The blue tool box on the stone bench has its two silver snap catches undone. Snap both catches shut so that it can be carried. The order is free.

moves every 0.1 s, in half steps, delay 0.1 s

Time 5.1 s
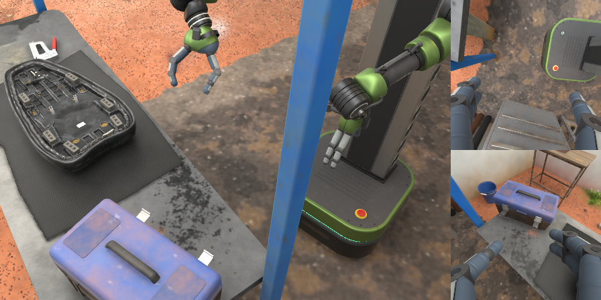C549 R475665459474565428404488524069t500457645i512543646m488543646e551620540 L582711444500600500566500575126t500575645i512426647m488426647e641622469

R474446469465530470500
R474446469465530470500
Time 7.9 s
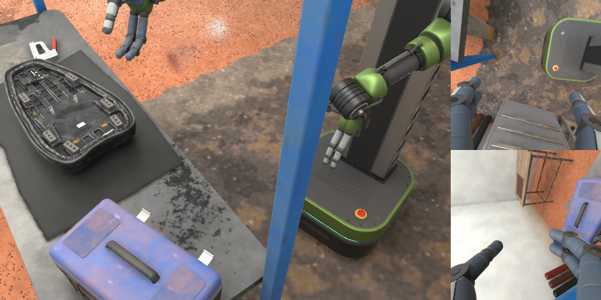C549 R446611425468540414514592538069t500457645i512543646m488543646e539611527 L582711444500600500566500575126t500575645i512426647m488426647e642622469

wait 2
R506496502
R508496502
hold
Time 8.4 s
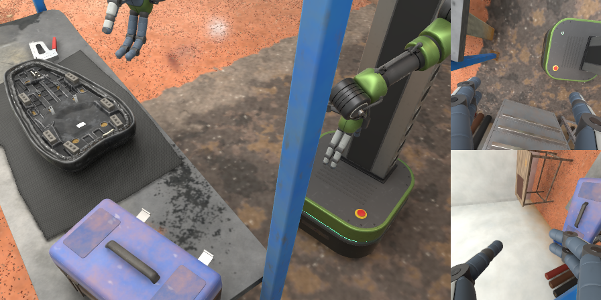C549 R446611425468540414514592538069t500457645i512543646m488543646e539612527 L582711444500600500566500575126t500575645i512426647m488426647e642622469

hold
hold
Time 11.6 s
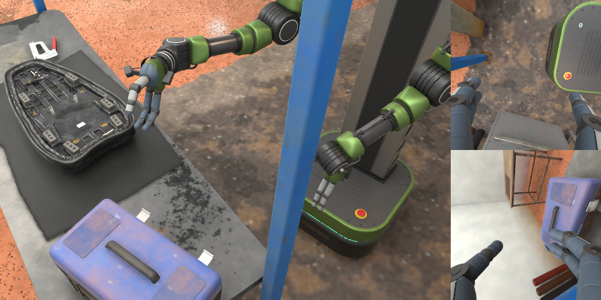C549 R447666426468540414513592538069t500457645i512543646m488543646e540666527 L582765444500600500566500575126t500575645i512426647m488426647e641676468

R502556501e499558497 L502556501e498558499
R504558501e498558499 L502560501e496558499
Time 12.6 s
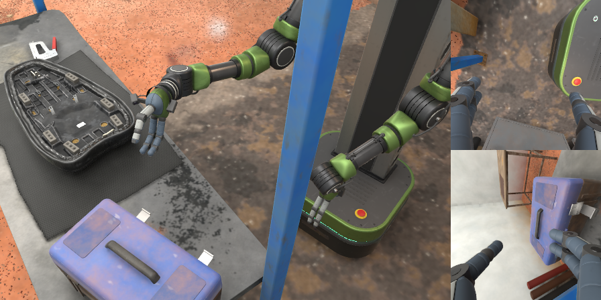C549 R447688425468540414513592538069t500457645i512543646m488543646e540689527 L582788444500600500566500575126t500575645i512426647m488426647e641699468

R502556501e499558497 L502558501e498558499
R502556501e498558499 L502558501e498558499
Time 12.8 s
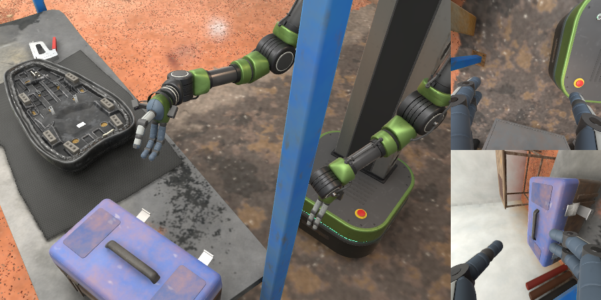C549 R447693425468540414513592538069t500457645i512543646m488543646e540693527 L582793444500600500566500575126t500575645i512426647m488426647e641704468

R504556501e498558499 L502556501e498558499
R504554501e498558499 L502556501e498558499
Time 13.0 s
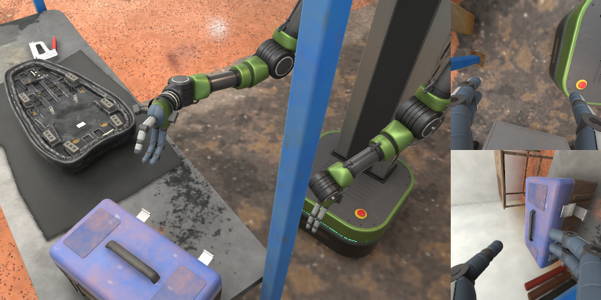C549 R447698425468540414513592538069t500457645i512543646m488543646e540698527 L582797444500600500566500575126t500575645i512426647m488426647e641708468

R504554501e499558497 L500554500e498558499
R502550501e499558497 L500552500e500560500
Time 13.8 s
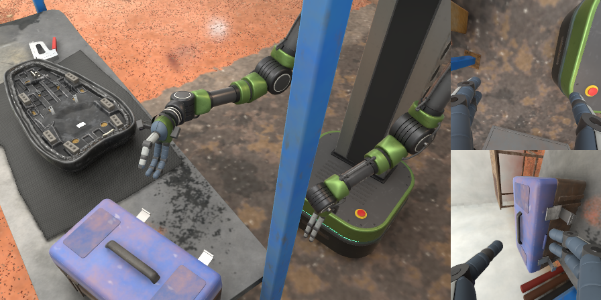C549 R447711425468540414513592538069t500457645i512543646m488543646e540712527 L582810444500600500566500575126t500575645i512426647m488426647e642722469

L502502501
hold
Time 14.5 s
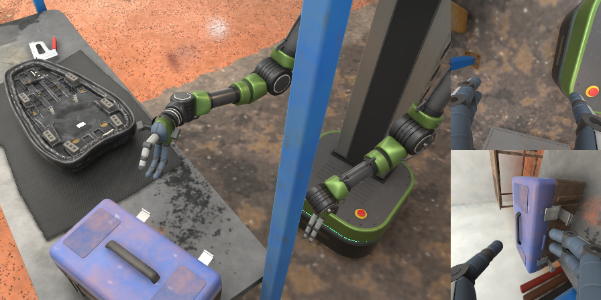C549 R447712425468540414513592538069t500457645i512543646m488543646e539712527 L582811444500600500566500575126t500575645i512426647m488426647e641723469

R502550501e500548500 L500550500e496548499
R502564501e500556500 L500564500e495554496
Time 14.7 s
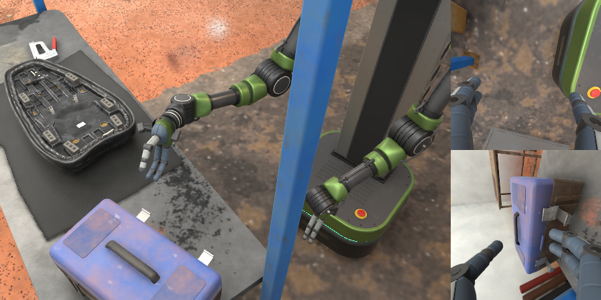C549 R447715426468540414513592538069t500457645i512543646m488543646e539715527 L582815444500600500566500575126t500575645i512426647m488426647e641726469

R502568501e500558500 L502568501e495556496
R504562501e500558500 L502564501e497556497
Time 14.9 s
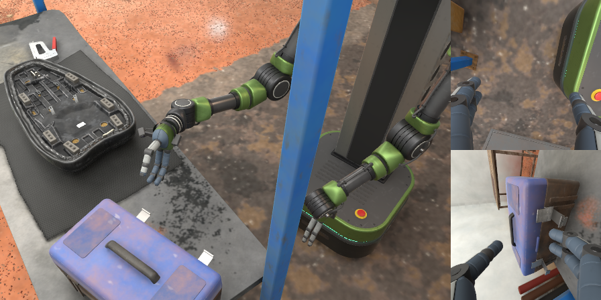C549 R447721425468540414514592538069t500457645i512543646m488543646e540720527 L582820444500600500566500575126t500575645i512426647m488426647e641730468

R502560501e498556499 L502560501e497556497
R502554501e499556497 L500556500e498556499
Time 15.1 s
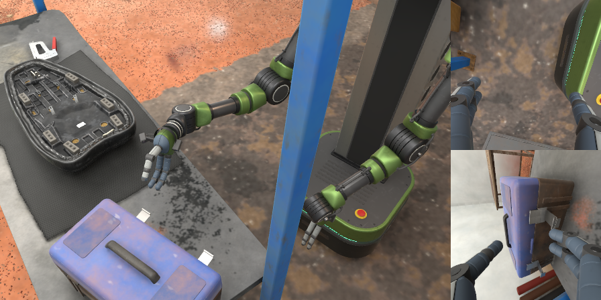C549 R447726426468540414514592538069t500457645i512543646m488543646e540724527 L582825444500600500566500575126t500575645i512426647m488426647e641735468

R502556501e499556497 L500558500e498558499
R502556501e499558497 L500558500e498558499
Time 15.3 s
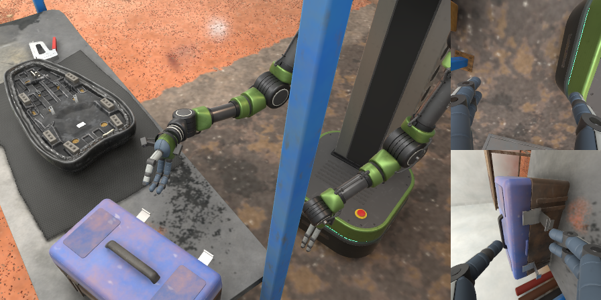C549 R447730426468540414513592538069t500457645i512543646m488543646e540729527 L582829444500600500566500575126t500575645i512426647m488426647e641739468

R502554501e499558497 L502556501e500558500
R502546501e499556497 L502546501e504560501
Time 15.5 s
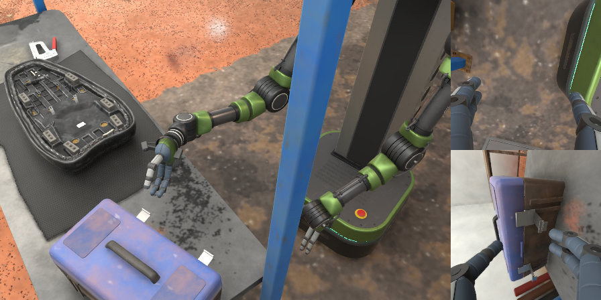C549 R447735426468540414513592538069t500457645i512543646m488543646e540733527 L582834444500600500566500575126t500575645i512426647m488426647e641744468

R502530501e499544497 L502530501e504546501
hold
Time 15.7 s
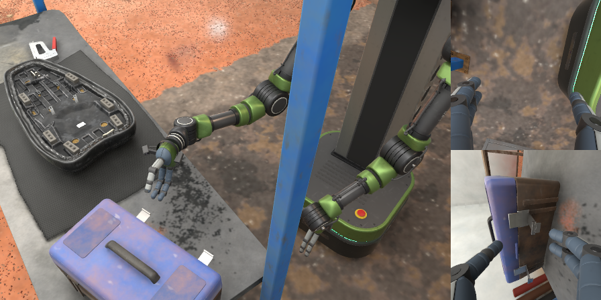C549 R447738426468540414514592538069t500457645i512543646m488543646e540738527 L582837444500600500566500575126t500575645i512426647m488426647e641748469

hold
hold
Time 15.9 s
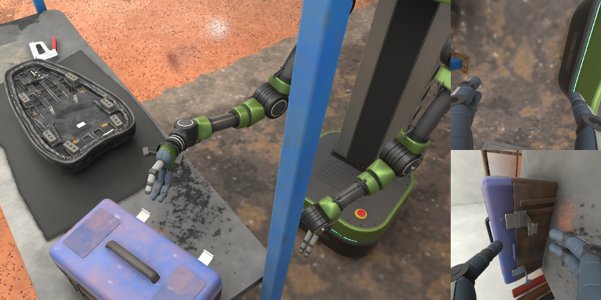C549 R447738425468540414513592538069t500457645i512543646m488543646e539739527 L582838444500600500566500575126t500575645i512426647m488426647e642750469

hold
R495510488498500499500
R489522474496500501500
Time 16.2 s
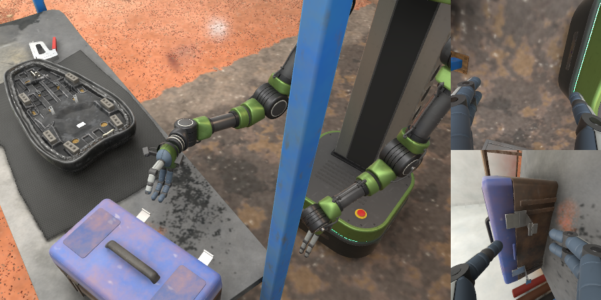C549 R447739426468540414513592538069t500457645i512543646m488543646e539739527 L582838444500600500566500575126t500575645i512426647m488426647e642750469

R478532449491500501500
R471534432489500503500
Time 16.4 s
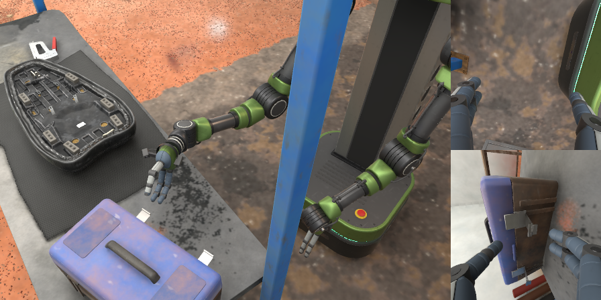C549 R446740423469539414513592537069t500457645i512543646m488543646e537737525 L582838444500600500566500575126t500575645i512426647m488426647e642750469

R470504434489502503500
R477472447493506502500
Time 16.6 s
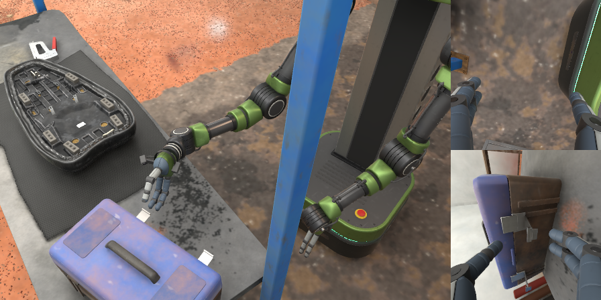C549 R443743418469536412513593534069t500457645i512543646m488543646e534733520 L582838444500600500566500575126t500575645i512426647m488426647e642750469

R487446462505510497500
R491438474516514495500
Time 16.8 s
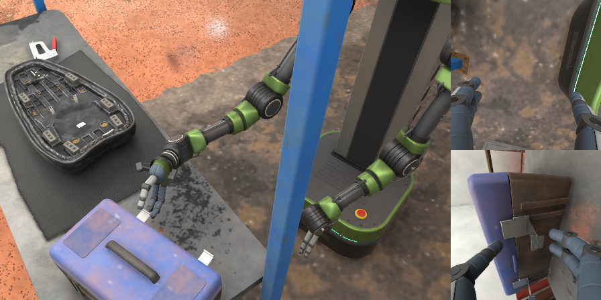C549 R441741413467534412513594532069t500457645i512543646m488543646e532731518 L582838444500600500566500575126t500575645i512426647m488426647e642750469

R492442479524518491500
R491450482527520488500
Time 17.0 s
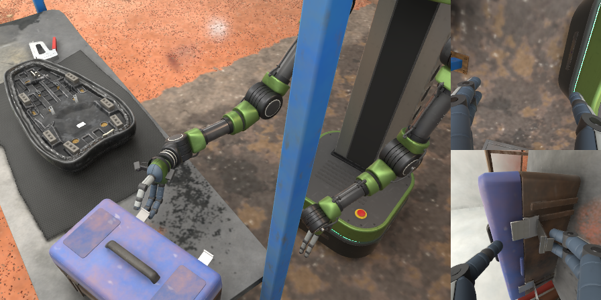C549 R441737411465539415516592536069t500457645i512543646m488544646e532730517 L582838444500600500566500575126t500575645i512426647m488426647e642750469

R488462484530518486500
R488470484532516485500
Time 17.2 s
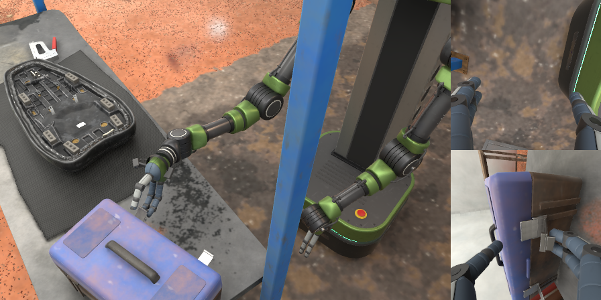C549 R440734410462547420521588542069t500457645i512543647m488544646e532729515 L582838444500600500566500575126t500575645i512426647m488426647e642750469

R487476481533516483500m500499500
R483480480533516481500
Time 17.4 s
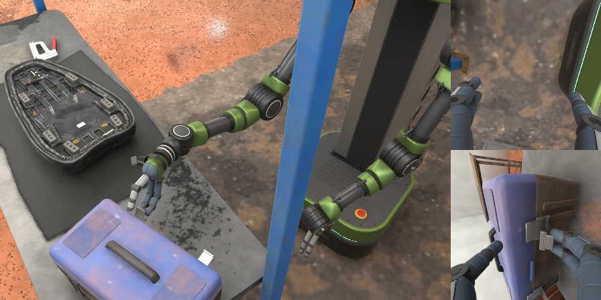C549 R439732409461555426526584548070t500457645i512543647m488544646e531727512 L582838444500600500566500575126t500575645i512426647m488426647e642750469

R480484477531518481500
R479488474531518482500
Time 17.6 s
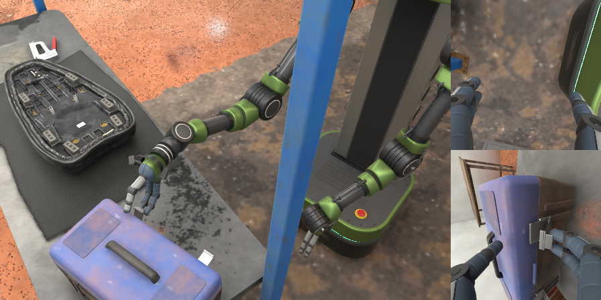C549 R437731407462563432532578554070t500457645i512544647m488544646e529723508 L582838444500600500566500575126t500575645i512426647m488426647e642750469

R479492474529516482500i500499500m500498500
R481494475526514483500
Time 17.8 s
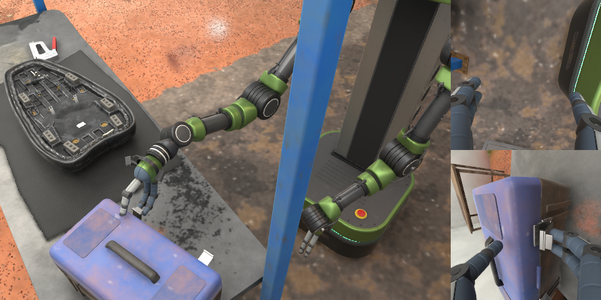C549 R435730405462570440538571558070t500457645i512544647m488544646e527718505 L582838444500600500566500575126t500575645i512426647m488426647e642750469

R485498481526510483500m500499500
R490500486526506485500
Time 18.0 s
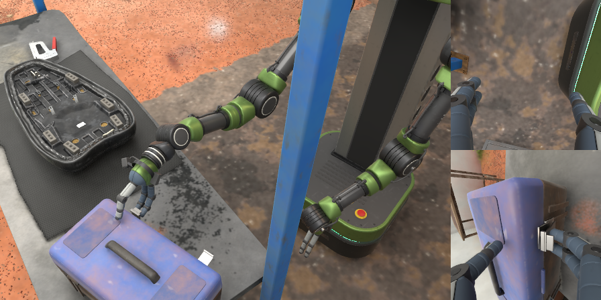C549 R434730403463576446544565562069t500457645i512543647m488543647e525712501 L582838444500600500566500575126t500575645i512426647m488426647e642750469

R492504491524502484500
R495504494521500486500
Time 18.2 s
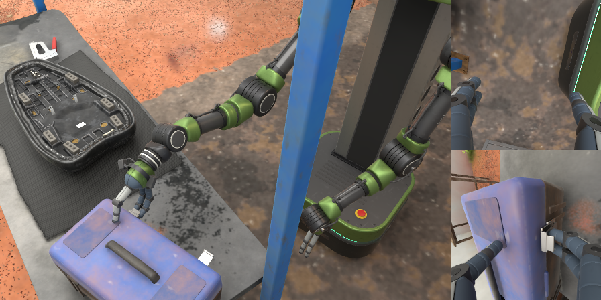C549 R433731402466581452547559565069t500457645i512543647m488543647e523707498 L582838444500600500566500575126t500575645i512426647m488426647e642750469

R499502497514500490500
hold
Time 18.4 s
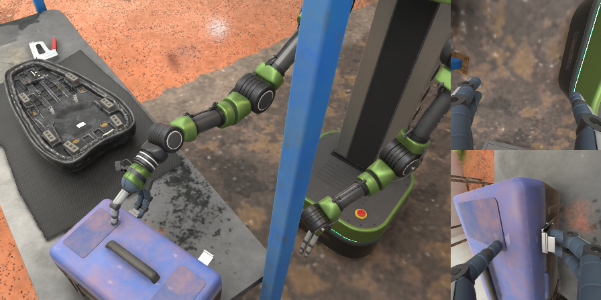C549 R432731402469585456550553568070t500456645i512544647m488544647e521703497 L582838444500600500566500575126t500575645i512426647m488426647e642750469

hold
Rt500499501
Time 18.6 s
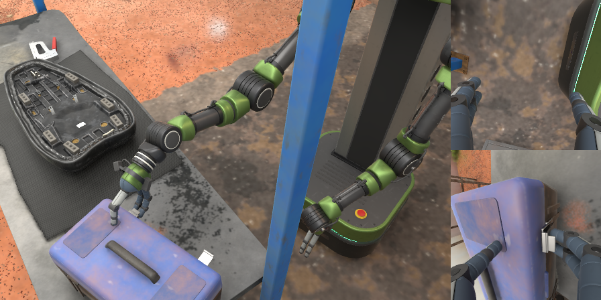C549 R432731402470585457550552569071t500456645i512544647m488544647e521702496 L582838444500600500566500575126t500575645i512426647m488426647e642750469

Rt500507500i500495500m500495500
Rt500521497i500484498m500484498
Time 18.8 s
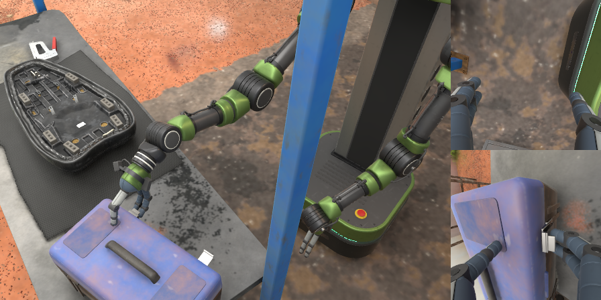C549 R432731402470585457550552569070t500456645i512544647m488544647e521702496 L582838444500600500566500575126t500575645i512426647m488426647e642750469

Rt500534492i500474496m500474496
Rt500537489i500471494m500471494
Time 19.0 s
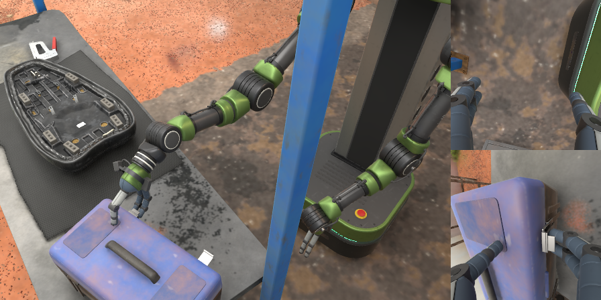C549 R432731401469585457550553569064t500459644i512541647m488541647e521702496 L582838444500600500566500575126t500575645i512426647m488426647e642750469

R504504501t500538489i500471494m500471494
R502504501506500495500
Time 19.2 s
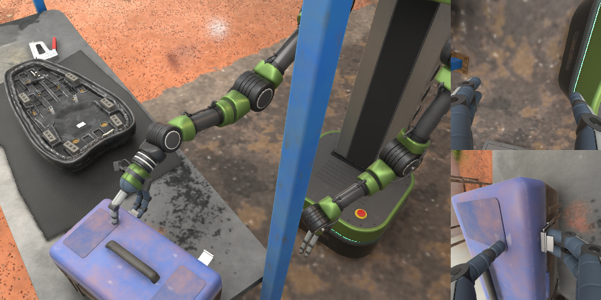C549 R432731402469584456549554568060t500463643i512540647m488540647e521703497 L582838444500600500566500575126t500575645i512426647m488426647e642750469

Rt500534490i500471493m500471493
R502506501
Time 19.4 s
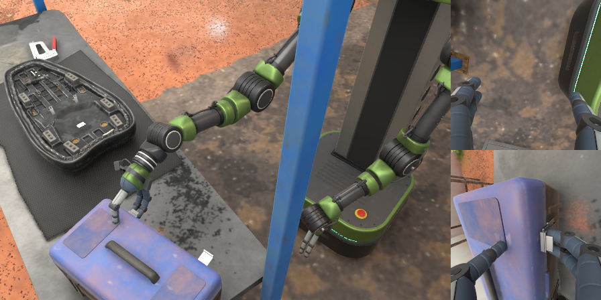C549 R432730401468584455549555568058t500464643i512539647m488539647e521704497 L582838444500600500566500575126t500575645i512426647m488426647e642750469

hold
hold
R508498509505500497500t500525494i500479496m500479496
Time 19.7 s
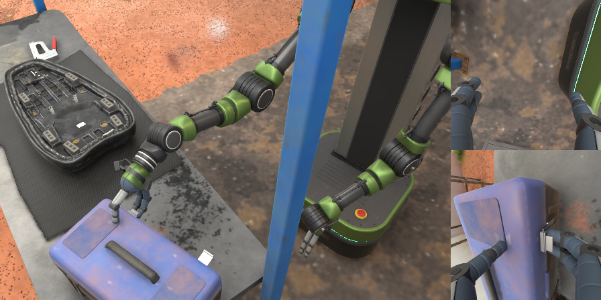C549 R432730402468584455549555568058t500464643i512539647m488539647e521704497 L582838444500600500566500575126t500575645i512426647m488426647e641750469

R515492517500500500500t500509499i500493499m500493499
R531488527492500506500t500499500i500501500m500501500
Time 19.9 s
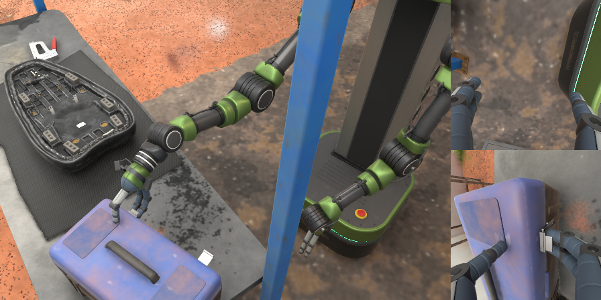C549 R433731402467583454549556567057t500464643i512538647m488538647e522706498 L582838444500600500566500575126t500575645i512426647m488426647e642750469

R551484533484500510500t500497500i500503500m500503500
R577492528478498516500t500496500i500505500m500505500 L502498501
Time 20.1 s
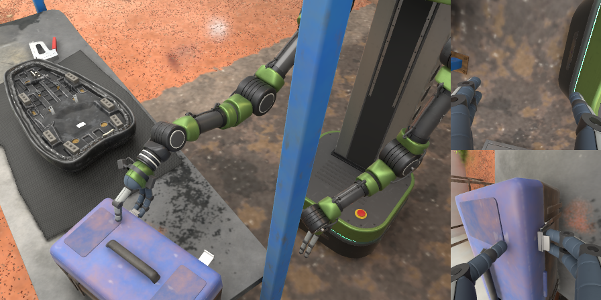C549 R435730404465580452547560565058t500463643i512539647m488539647e525713501 L582838444500600500566500575126t500575645i512426647m488426647e642750469

R595508517473496519500t500494501
R596524501472486516500t500495502
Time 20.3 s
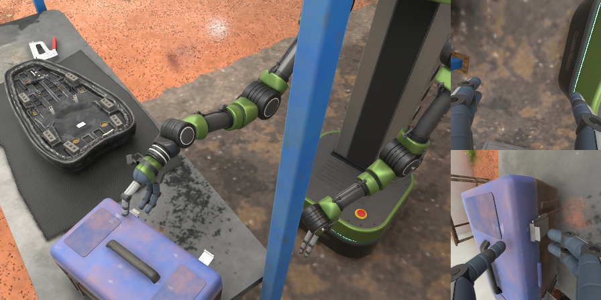C549 R442730406462575446544566561065t500460643i512542647m488542647e531722505 L583838444500600500566500575126t500575645i512426647m488426647e642750469

R590530486469474513500t500496502
R586534475469466513500
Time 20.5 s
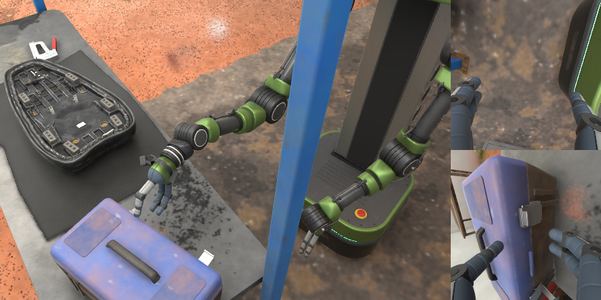C549 R449732405462569438538572558069t500457645i512543647m488543647e537728509 L582838444500600500566500575126t500575645i512426647m488426647e642750469

R587538464469462513500
R590542461469462511500
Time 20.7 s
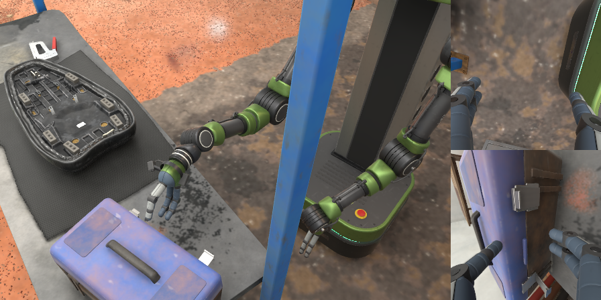C549 R456735402466562429529578555069t500456645i512543647m488543647e540732511 L582838444500600500566500575126t500575645i512426647m488426647e642750469

R590542459469460511500
R586538460469460511500
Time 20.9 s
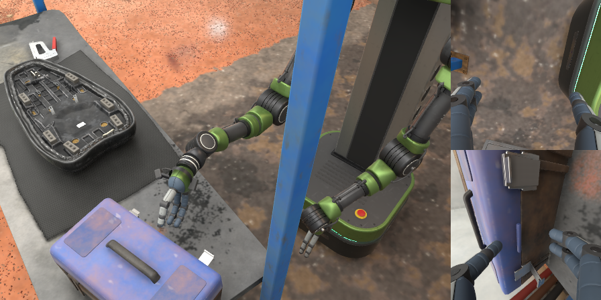C549 R463738399473556422521583552069t500456645i512543647m488543647e542734513 L582838444500600500566500575126t500575645i512426647m488426647e641750469

R579532462467462511500
R575526456469470511500
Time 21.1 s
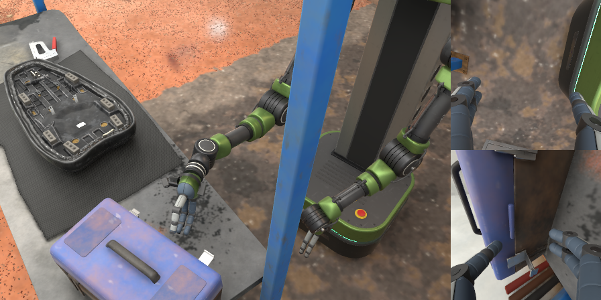C549 R470741395480549415514587547069t500456645i512543647m488543647e543735513 L582838444500600500566500575126t500575645i512426647m488426647e641750469

R576522451472478508500
R578514439477486505500
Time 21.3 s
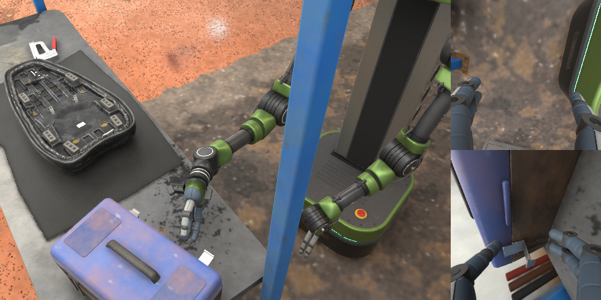C549 R476743392485541410508591541069t500456645i512543647m488543647e544735513 L582838444500600500566500575126t500575645i512426647m488426647e641750469

R574504431484492503500
R560482437489498501500
